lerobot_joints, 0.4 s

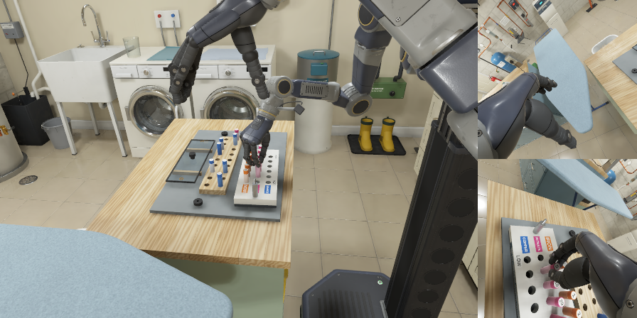R joints 62 18 -85 103 34 -70 -26, 416 -61 100, 0 0 -100, 61 79 0, 7, tips 15 35 124, 24 56 126, 6 59 125, -10 42 56, -22 42 50. L joints 81 90 -48 106 87 -96 23, 420 362 471, 0 0 -100, -100 0 0, 96, tips 15 12 123, 21 -106 124, 4 -106 125, -13 -107 122, -28 -104 102. Torso joints 684. Base. Camera 321 816 627, 15 -85 -50, -99 -15 -5
{"right_j1.pos": 61.7, "right_j2.pos": 17.7, "right_j3.pos": -85.0, "right_j4.pos": 102.8, "right_j5.pos": 33.7, "right_j6.pos": -70.0, "right_j7.pos": -25.6, "right_grip.pos": 8, "right_thumb_x.pos": 15.0, "right_thumb_y.pos": 35.1, "right_thumb_z.pos": 124.4, "right_index_x.pos": 24.5, "right_index_y.pos": 56.0, "right_index_z.pos": 125.6, "right_middle_x.pos": 6.4, "right_middle_y.pos": 58.9, "right_middle_z.pos": 125.1, "right_ring_x.pos": -9.9, "right_ring_y.pos": 42.3, "right_ring_z.pos": 55.8, "right_little_x.pos": -21.9, "right_little_y.pos": 41.9, "right_little_z.pos": 50.4, "left_j1.pos": 81.4, "left_j2.pos": 90.2, "left_j3.pos": -48.5, "left_j4.pos": 105.9, "left_j5.pos": 86.5, "left_j6.pos": -96.1, "left_j7.pos": 22.6, "left_grip.pos": 100, "left_thumb_x.pos": 15.1, "left_thumb_y.pos": 12.0, "left_thumb_z.pos": 123.1, "left_index_x.pos": 21.1, "left_index_y.pos": -105.7, "left_index_z.pos": 124.2, "left_middle_x.pos": 4.0, "left_middle_y.pos": -106.2, "left_middle_z.pos": 125.3, "left_ring_x.pos": -12.5, "left_ring_y.pos": -106.9, "left_ring_z.pos": 121.5, "left_little_x.pos": -28.1, "left_little_y.pos": -104.4, "left_little_z.pos": 102.2, "t1.pos": 684.1, "forward.pos": 0.0, "left.pos": 0.0, "turn_left.pos": 0.0}

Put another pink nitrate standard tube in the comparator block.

{"right_j1.pos": 62.6, "right_j2.pos": 16.9, "right_j3.pos": -85.8, "right_j4.pos": 102.0, "right_j5.pos": 33.1, "right_j6.pos": -69.1, "right_j7.pos": -26.4, "right_grip.pos": 0, "right_thumb_x.pos": 16.0, "right_thumb_y.pos": 44.1, "right_thumb_z.pos": 121.4, "right_index_x.pos": 22.5, "right_index_y.pos": 52.0, "right_index_z.pos": 123.5, "right_middle_x.pos": 6.4, "right_middle_y.pos": 54.9, "right_middle_z.pos": 123.1, "right_ring_x.pos": -10.0, "right_ring_y.pos": 42.5, "right_ring_z.pos": 55.6, "right_little_x.pos": -21.5, "right_little_y.pos": 41.9, "right_little_z.pos": 50.4, "left_j1.pos": 81.4, "left_j2.pos": 90.2, "left_j3.pos": -48.5, "left_j4.pos": 105.9, "left_j5.pos": 86.5, "left_j6.pos": -96.1, "left_j7.pos": 22.6, "left_grip.pos": 100, "left_thumb_x.pos": 15.1, "left_thumb_y.pos": 12.0, "left_thumb_z.pos": 123.1, "left_index_x.pos": 21.1, "left_index_y.pos": -105.7, "left_index_z.pos": 124.2, "left_middle_x.pos": 4.0, "left_middle_y.pos": -106.2, "left_middle_z.pos": 125.3, "left_ring_x.pos": -12.5, "left_ring_y.pos": -106.9, "left_ring_z.pos": 121.5, "left_little_x.pos": -28.1, "left_little_y.pos": -104.4, "left_little_z.pos": 102.2, "t1.pos": 684.1, "forward.pos": 0.1, "left.pos": 0.0, "turn_left.pos": 0.0}
